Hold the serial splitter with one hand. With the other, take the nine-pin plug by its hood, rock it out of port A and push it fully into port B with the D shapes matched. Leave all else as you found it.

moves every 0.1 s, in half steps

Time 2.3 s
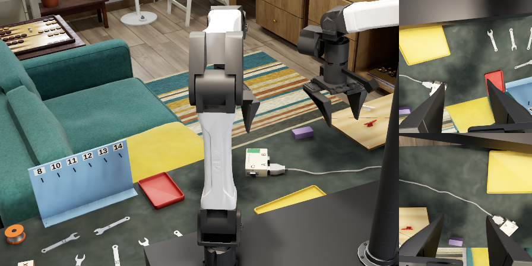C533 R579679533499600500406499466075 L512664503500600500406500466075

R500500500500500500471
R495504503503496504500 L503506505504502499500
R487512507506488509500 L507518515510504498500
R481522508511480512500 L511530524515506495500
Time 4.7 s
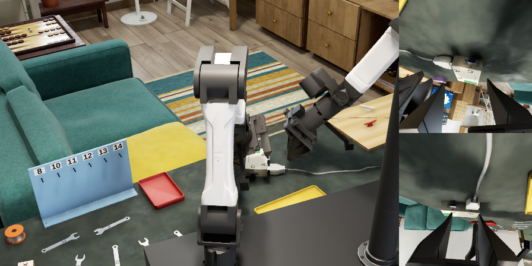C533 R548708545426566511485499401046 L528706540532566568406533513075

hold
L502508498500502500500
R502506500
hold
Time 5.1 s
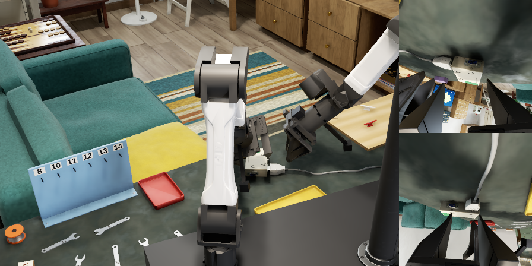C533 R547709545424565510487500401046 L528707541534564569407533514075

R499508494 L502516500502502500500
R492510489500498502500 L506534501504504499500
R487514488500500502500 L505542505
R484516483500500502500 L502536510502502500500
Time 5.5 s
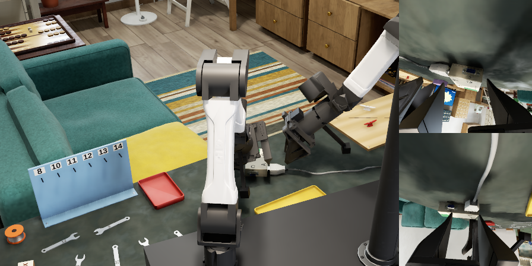C533 R545710543424564510488500401046 L529713542535563570407534516075

R484516483498500502500 L502524512
R487514486 L504516511
R494512491 L500510510
R497508495 L503504505502502500500
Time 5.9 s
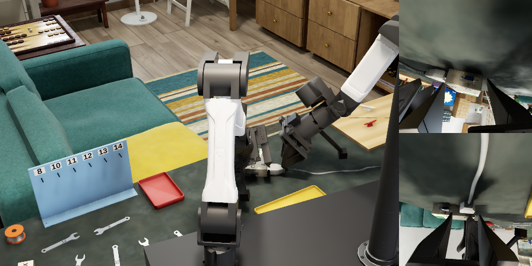C533 R543712541423563509488500401046 L529715543535562570407534517075

L503502504
hold
hold
R498506498 L500502498
R494512499 L498500492500500502460
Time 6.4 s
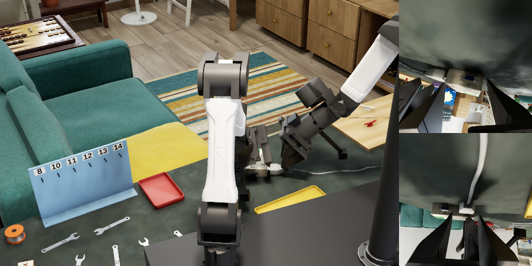C533 R543712541423563509488500401046 L529715544535561571407534517075

R489514498 L500500490500500502460
R486514501 L495502493500498502460
R484512501 L496504493500500502490
R484512501 L499504494498500502490
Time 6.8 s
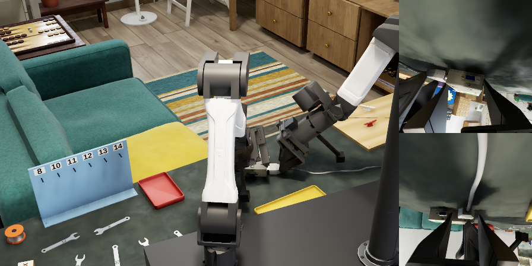C533 R541715541423563509488499401046 L529715543535561571407533517063

R484512501 L497504495498500502490
R480512504
R480508504500500502500
R482506504
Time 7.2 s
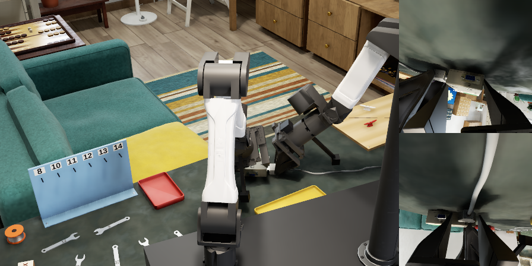C533 R539716541423563509488499401046 L529715543535561571407533517063

R488504502502500502500
hold
hold
hold
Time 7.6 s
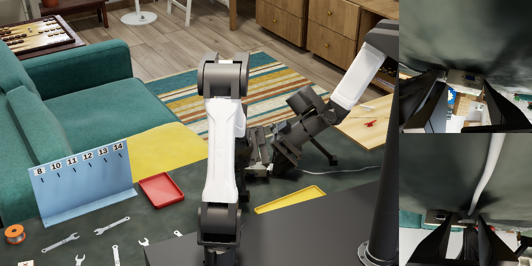C533 R537717541422562509488500401046 L529715543535561571407533517063

R498502500500500500460 L492520479491498504500
R498502500500500500460 L487534468483498505500
R496502501500500500463 L491536465
L493536465483498505500
L489536465483498505500
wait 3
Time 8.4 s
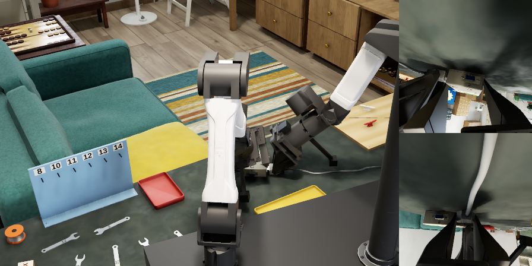C533 R537717541422562508489499401030 L529715543534561571407532517063

R511504504499498496500 L470552453476494513500
R523506502498494492500 L450568443469488520500
R535510499496492489500 L433582432463484528500
R545512499491496487500 L419594422458480533500
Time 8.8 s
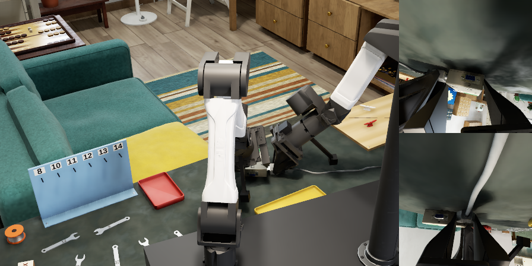C533 R538717541422562506493501400030 L529716543534562571407532516063

R547514499491508485500 L415596421458478535500
R545514499493524485500 L413596422
R545514501495534485500
R545516501495534485500
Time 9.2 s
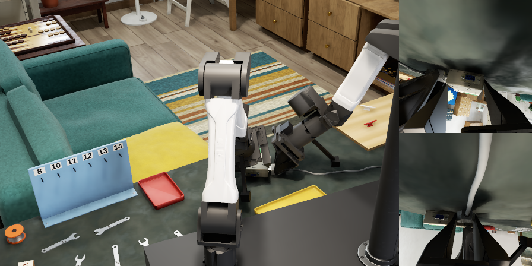C533 R539717541423563513483500401030 L529716543534562571407532517063

R543514502495514487500
R542514504495492487500
R539512502494478489500
R537510501492476489500
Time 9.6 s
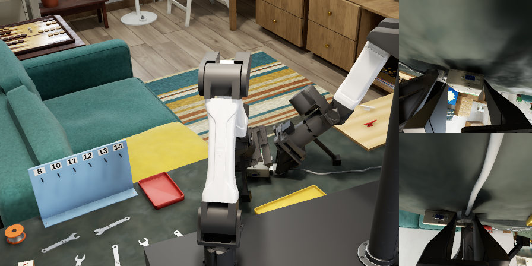C533 R540717541422563506492500400030 L530716542535562570407533518063

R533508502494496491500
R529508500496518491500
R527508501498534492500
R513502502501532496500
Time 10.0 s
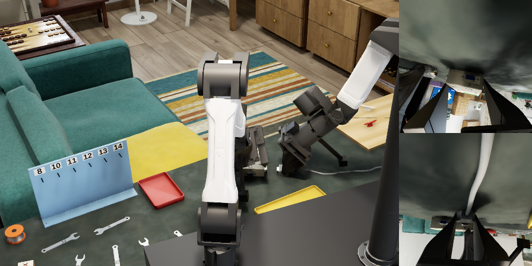C533 R544718541426566513482499402030 L527716543531562572406530515063

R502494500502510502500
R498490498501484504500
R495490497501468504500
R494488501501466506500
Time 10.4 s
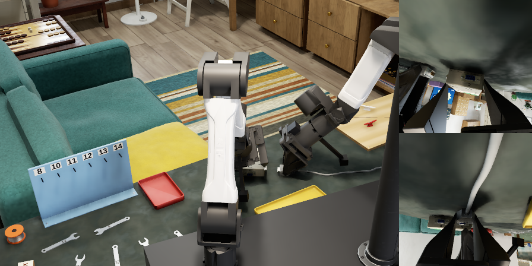C533 R544718540425565508488499401030 L527716543531562572406530515063

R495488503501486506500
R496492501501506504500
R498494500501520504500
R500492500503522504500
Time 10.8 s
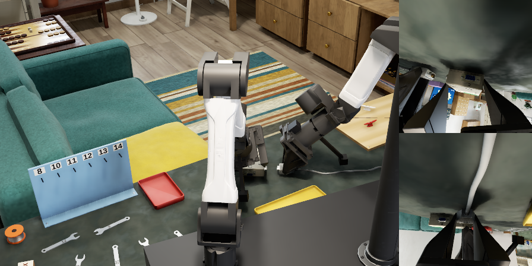C533 R544717540423564509488499401030 L527716543531562572406530514063

R498492498503514504500
hold
hold
R495492525500498500500 L449588416458488523500
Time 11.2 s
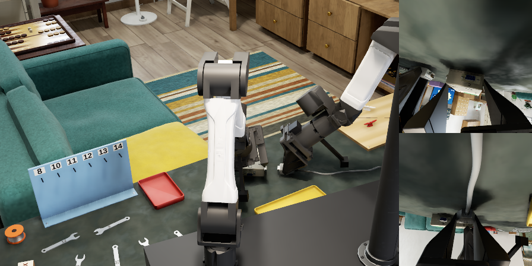C533 R544717540424563512484500401030 L527716544531562572406530514063

R492492551499494496500 L467578419460496516500
R489494566501492494500 L488572421463502509500
R491498565501492494500 L505566422464508505500
R488506543499494494500 L503564424466508503500
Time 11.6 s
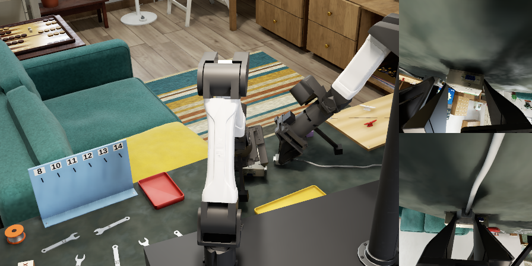C533 R543716551426566509488500401030 L528715543533561572406531516063

R484508520 L501566424
R483508505
R486504503500500498500
R490502500 L499564425
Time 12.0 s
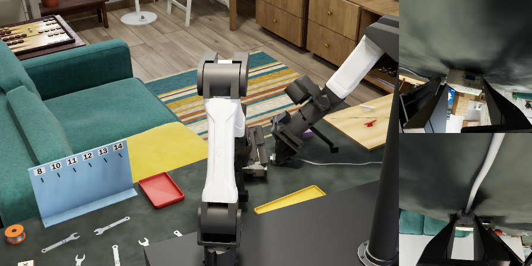C533 R540717553427568508489500401030 L528715543533561572406531517063

R492500500
hold
hold
R491498504500498502500
R487496505
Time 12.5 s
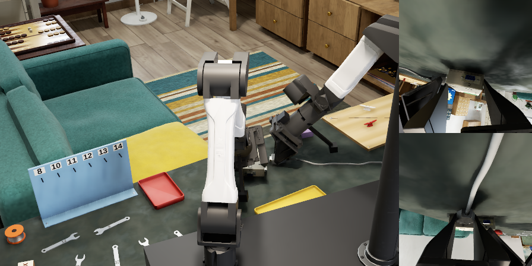C533 R540717553427568508489500401030 L528715543533561572406531517063

R482496504503498504500
R487498505
R489502504
R489504504
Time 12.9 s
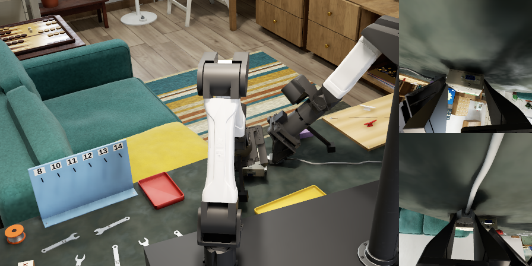C533 R538717553427567508489500401030 L528715543533561572406531517063

R487506505500498500500
R489510504
hold
R489508504
hold
